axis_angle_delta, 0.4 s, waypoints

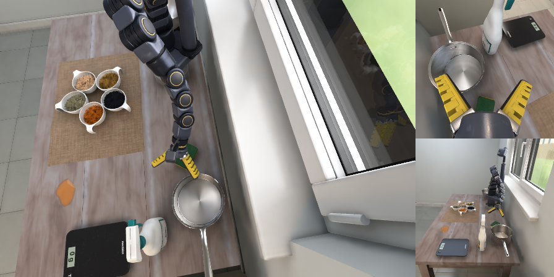R 369 356 190, 71 25 -66, 33 -94 0, 88. Camera 389 504 775, -26 -21 -94, -58 81 -2

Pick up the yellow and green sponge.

position: -10.6 -5.1 -8.5; rotation: -0.14 0.54 -0.83 10.3
